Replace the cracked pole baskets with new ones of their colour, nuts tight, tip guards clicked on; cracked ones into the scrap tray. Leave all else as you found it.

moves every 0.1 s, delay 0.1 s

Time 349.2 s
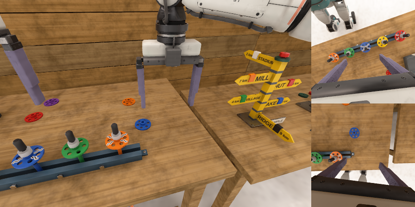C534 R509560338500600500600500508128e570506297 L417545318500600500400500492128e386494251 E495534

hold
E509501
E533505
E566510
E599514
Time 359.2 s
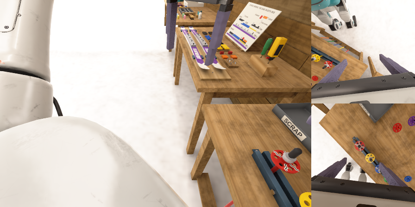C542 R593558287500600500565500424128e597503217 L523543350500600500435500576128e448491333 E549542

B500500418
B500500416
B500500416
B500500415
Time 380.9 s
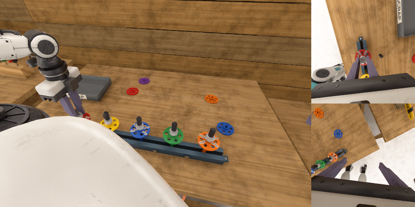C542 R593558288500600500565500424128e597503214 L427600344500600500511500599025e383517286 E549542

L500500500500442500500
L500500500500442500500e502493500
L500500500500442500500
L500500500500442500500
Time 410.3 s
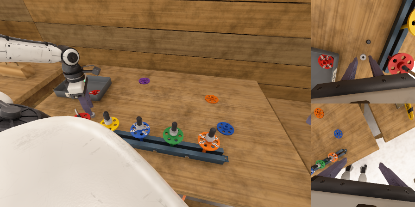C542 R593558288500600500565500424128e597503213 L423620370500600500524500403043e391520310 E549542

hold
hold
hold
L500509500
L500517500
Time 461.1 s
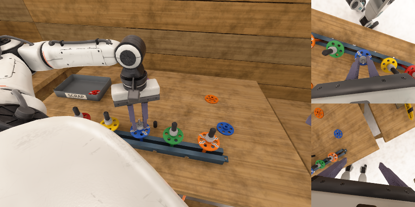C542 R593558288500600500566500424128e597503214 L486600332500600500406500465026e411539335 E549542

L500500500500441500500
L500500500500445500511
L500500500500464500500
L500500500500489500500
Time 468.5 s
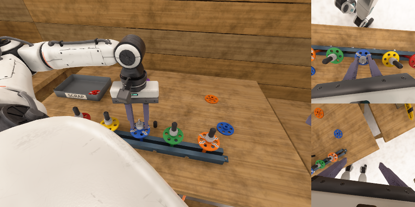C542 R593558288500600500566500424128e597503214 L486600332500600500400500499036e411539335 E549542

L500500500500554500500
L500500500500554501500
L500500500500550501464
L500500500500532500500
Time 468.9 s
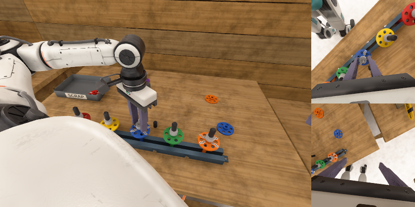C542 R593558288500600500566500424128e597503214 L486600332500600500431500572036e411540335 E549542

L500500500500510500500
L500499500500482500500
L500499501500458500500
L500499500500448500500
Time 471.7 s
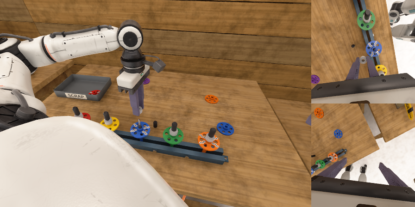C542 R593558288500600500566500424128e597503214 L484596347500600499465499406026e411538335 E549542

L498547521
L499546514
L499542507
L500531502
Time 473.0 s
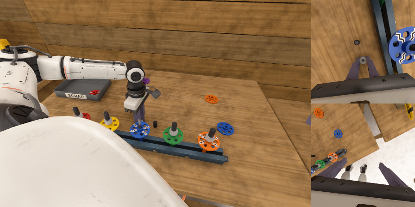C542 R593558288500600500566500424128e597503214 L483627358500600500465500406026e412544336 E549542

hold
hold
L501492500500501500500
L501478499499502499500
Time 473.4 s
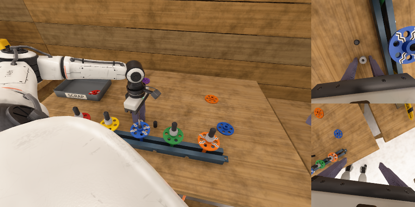C542 R593558288500600500566500424128e597503214 L482628358500600500465500406044e412544336 E549542

L501463499498504498500
L501452500498506497500
L501448499497506497500
L501447498497506497500
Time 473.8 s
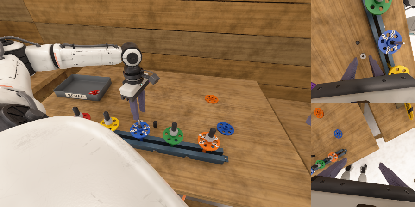C542 R593558288500600500566500424128e597503214 L483610358504600498458499409044e410539334 E549542

L501447494497506496500
L502449486497507496500
L504458474497508496500
L505473461497508496500
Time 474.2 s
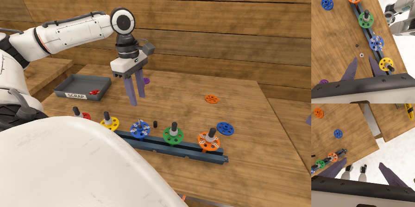C542 R593558288500600500566500424128e597503214 L484587353509599493449499414044e409535333 E549542

L506495455497507495500
L506517456497507495500
L505533465496507495500
L503542480497507495500
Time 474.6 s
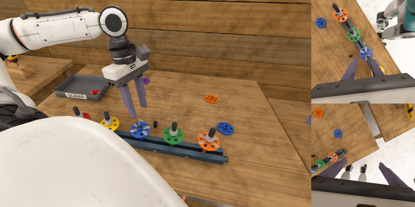C542 R593558288500600500566500424128e597503214 L486588335515598488440499420044e404528328 E549542

L502539491498505496500
L501527497
L500514500
L500506500
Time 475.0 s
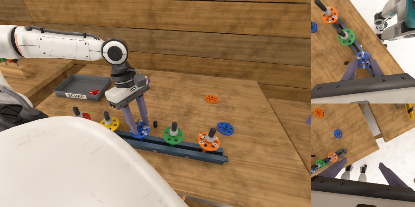C542 R593558288500600500566500424128e597503214 L487602331518597484435500424044e402525326 E549542

hold
hold
L500500500500501500460
L500500500500501500460
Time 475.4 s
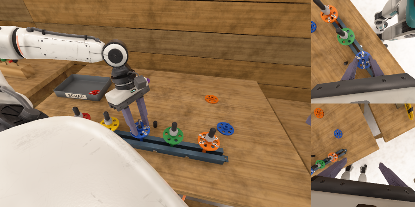C542 R593558288500600500566500424128e597503214 L487603331518597485435500424044e402525326 E549542

L500499500500500500460
hold
L500500500500500500460
hold
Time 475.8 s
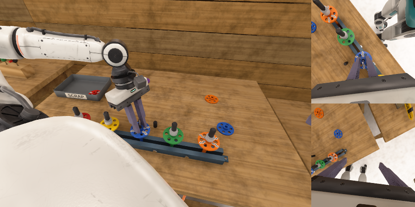C542 R593558288500600500565500424128e597503214 L487603331518597485435500424022e402525326 E549542

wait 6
L500487500500495500500
L500471501500490500500
L501458501500487500500e493495492
L500452501499485500500e494497493
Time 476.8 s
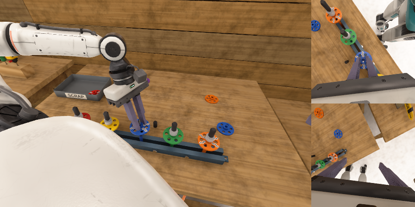C542 R593558288500600500566500424128e597503213 L487597331519597486441500420022e401523324 E549542

L492454508499481500500e491492487
L483462517500478500500
L474482525500479500500
L466502532500481500500
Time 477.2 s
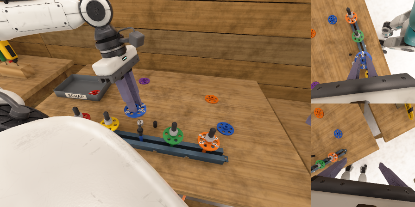C542 R593558288500600500566500424128e597503214 L483577335523597492465500406022e397519318 E549542

L462512535500482500500
L461515535500483500500
L462516535501483501500
L462515535501483501500
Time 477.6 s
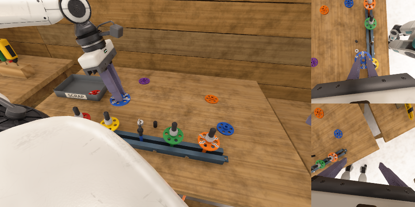C542 R593558288500600500566500424128e597503214 L467581350525597497493499400022e391512306 E549542

L462515535500484501500
L462515535500484501500e498503499
L462515535501483501500
L462515535501483500500
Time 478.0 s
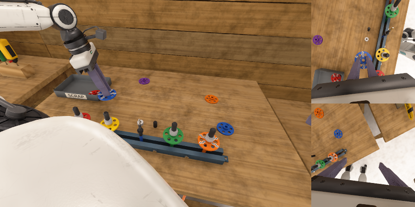C542 R593558288500600500566500424128e597503213 L451587365524597503518499402022e390511303 E549542

L462516534501483500500
L462515535501483501500
L462515535500483501500
L462515535500483501500
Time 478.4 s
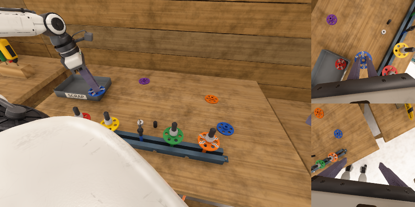C542 R593558288500600500566500424128e597503213 L434594381522597510543499410022e391513306 E549542

L462515534501483501500
L463515534501484501500
L463515535501484500500
L462516535501483500500
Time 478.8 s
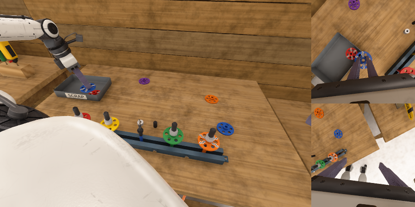C542 R593558288500600500566500424128e597503214 L417601396519597515564499423022e394518313 E549542

L462515535500483501500
L464514534500484501500
L472512528501487501500
L480509519501491501500
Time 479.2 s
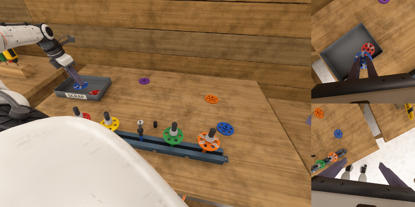C542 R593558288500600500566500424128e597503213 L400607411515597519581499442022e400529325 E549542

L490504510500495501500
L497501504500498500500
hold
hold
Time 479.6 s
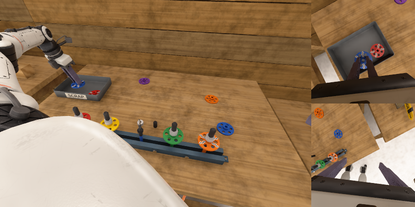C542 R593558288500600500566500424128e597503213 L394610416512597520586500449022e405535330 E549542

hold
L500511500
L500523500
L501529500
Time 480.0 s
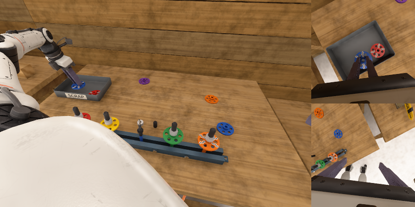C542 R593558288500600500566500424128e597503214 L394613416513597520586499449022e406535331 E549542

L501529500
L500522500
L500514500
L499506500501500501500
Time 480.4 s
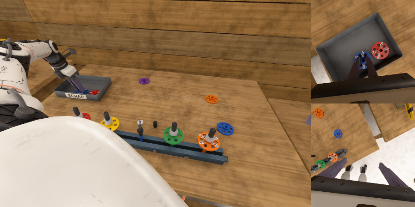C542 R593558288500600500566500424128e597503213 L395623416513597520586499449022e408539333 E549542

hold
hold
hold
L501501500500500500522
hold
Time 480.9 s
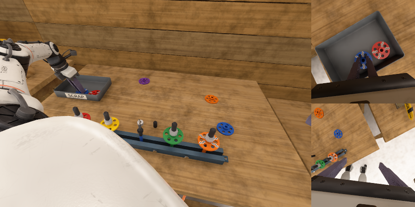C542 R593558288500600500566500424128e597503214 L394625416512597521586500449022e408539333 E549542

L500501500
hold
hold
hold
L502493499500503501500
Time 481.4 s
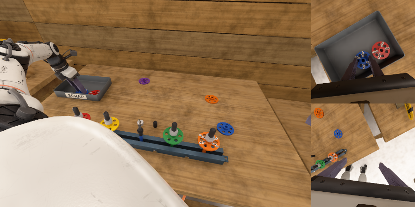C542 R593558288500600500566500424128e597503214 L395625416512597521586500449044e408539333 E549542

L506480498500508502500
L516472494500513503500
L531473489500517504500
L543481485500519505500
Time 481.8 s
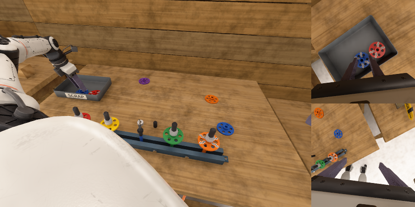C542 R593558288500600500566500424128e597503214 L398618415512597520580503440044e405534330 E549542

L549491483500518504500
L552498482500517503500e494491492
L552500482500517503500e497496496
L551500481499516503500
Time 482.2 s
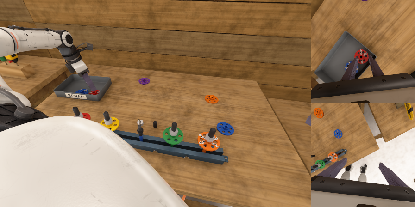C542 R593558288500600500565500424128e597503214 L418612408509598518560509420044e400526324 E549542

L551501481499516503500
L552501482500516503500
L551501482500516503500
L551501482499517502500
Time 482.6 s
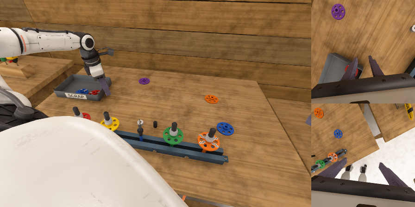C542 R593558288500600500565500424128e597503214 L438613400508598516541511409044e401527325 E549542

L551501482499517502500
L551501482499516503500
L551500482499516503500
L551500483499517502500
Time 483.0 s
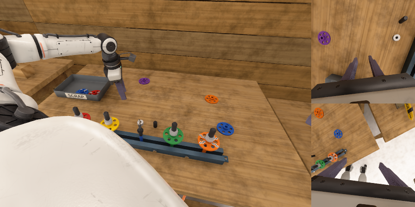C542 R593558288500600500566500424128e597503214 L463613391507599513513512402044e406533331 E549542

L550501483499517502500
L551501482500516502500
L551501482500516503500e533522517
L551500482499517503500e537521516
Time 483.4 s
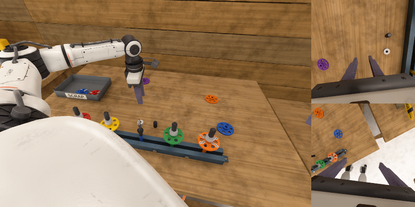C542 R593558288500600500566500424128e597503213 L486613384506599510488511401044e417545338 E549542

L551500482499517502500
L550501482499516502500
L550500483499516502500
L551501482499516502500
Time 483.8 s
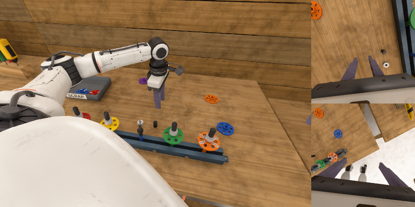C542 R593558288500600500566500424128e597503214 L508613376504600508463509408044e435554345 E549542

L551501482499516502500
L551500482499517501500
L550500482500517501500
L550501482500516501500e548498497
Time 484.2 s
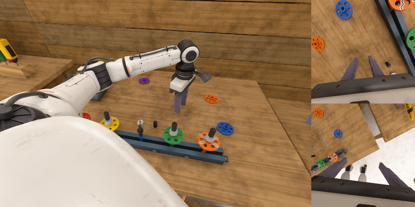C542 R593558288500600500566500424128e597503214 L530613368503600505440506420044e457559347 E549542

L551501482499516501500
L551500482499516501500
L551500482499516501500
L550502483499517501500
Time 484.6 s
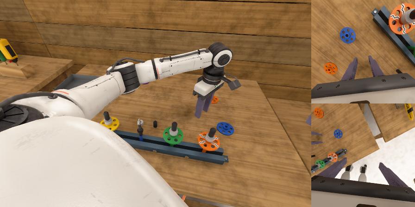C542 R593558288500600500566500424128e597503214 L550613361502600503424503435044e479557344 E549542

L550506483499518500500
L542511485499517500500
L527516491499513500500
L513514496500508500500
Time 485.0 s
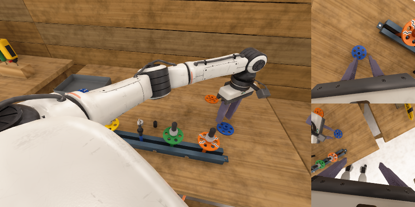C542 R593558288500600500566500424128e597503214 L573616352500600500409500460044e501554333 E549542

L505508499500504499500
hold
hold
hold
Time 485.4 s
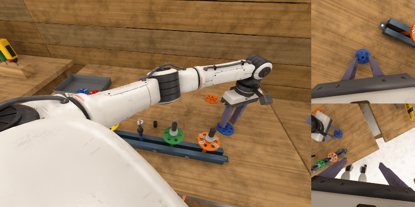C542 R593558288500600500566500424128e597503214 L577620351500600500406500467044e505555330 E549542

hold
L501508500
L501515500
L501516500
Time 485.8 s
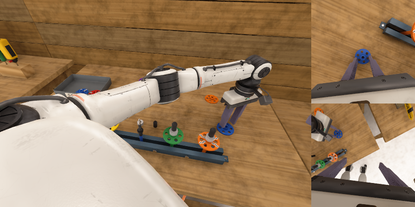C542 R593558288500600500566500424128e597503214 L577621351500600500406500467044e505555330 E549542

L500512500
hold
L500501500
hold
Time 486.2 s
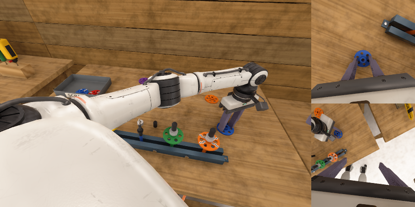C542 R593558288500600500566500424128e597503214 L577626351500600500406500467044e505557329 E549542

L500500500501500500460
L500500500501500500460
L500500500500500500460
hold
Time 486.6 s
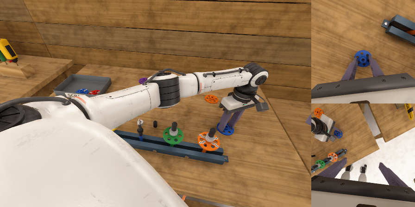C542 R593558288500600500566500424128e597503214 L577626351500600501406501467044e505558329 E549542

L500500500500500500463
hold
hold
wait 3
L500486500
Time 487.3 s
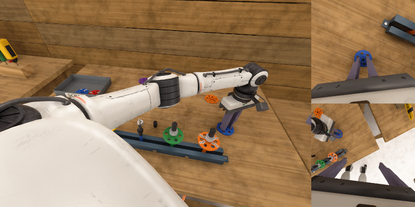C542 R593558288500600500566500424128e597503214 L577626351500600500406500467023e505558329 E549542

L500472500
L500459500e501479506
L500452500e502475505
L498448499e501475505
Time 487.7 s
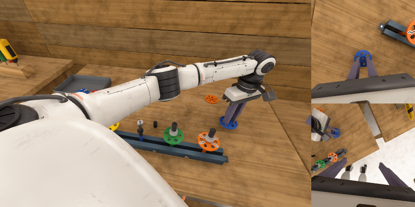C542 R593558288500600500566500424128e597503213 L577613351500600501406501467023e505553331 E549542

L494449498e498477506
L484453497e489482512
L472460494e476491518
L461472492e463492524
